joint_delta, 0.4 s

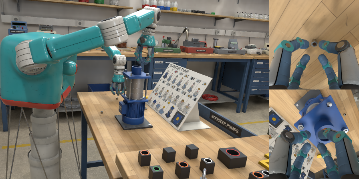R joints 111 31 -70 66 112 -104 -53, 488 -45 320, -9 4 -100, -43 90 7, 22, tips 0 -18 123, 18 0 123, 0 18 123, -18 0 123. L joints 76 81 -88 125 -96 68 -16, 371 325 45, 0 0 -100, 23 -97 0, 28, tips 0 20 123, 21 0 123, 0 -21 123, -21 0 123. Torso joints 349. Base. Camera 387 -1174 498, 6 96 -27, 100 -4 7

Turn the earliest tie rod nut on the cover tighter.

R518506523620466506312501t500500500i500500500m500500500r500500500 L501501501501501501500499t500500500i500500500m500500499r500500500 B500500500
